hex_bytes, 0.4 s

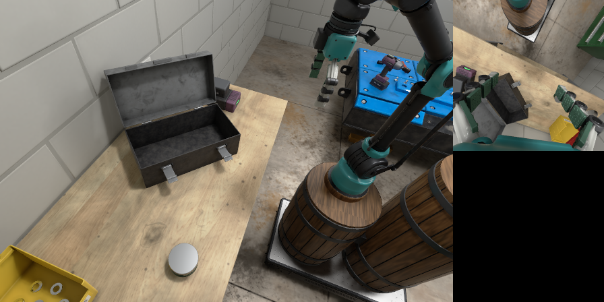R 267 375 543, 0 100 0, -11 0 -99, 116. Camera 824, 6 76 64, 100 -8 0

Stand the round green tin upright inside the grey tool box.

56DB04AAF80780B680000
